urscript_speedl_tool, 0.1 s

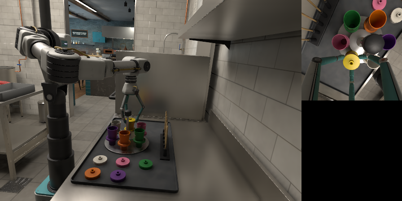R -88 362 902, 1 100 0, -100 2 5, 51, tips 0 -32 199, 27 15 199, -28 16 199. Base. Camera 462, 2 26 96, 100 -6 0

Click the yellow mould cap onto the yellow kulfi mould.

speedl(in_tool([0.000, 0.000, 0.000, 0.00, 0.00, 0.00]), a=5)
rq_move(203)
set_thumb([0.000, 0.000, 0.000])
set_index([0.000, 0.000, 0.000])
set_middle([0.000, 0.000, 0.000])
set_base([0.000, 0.000, 0.00])
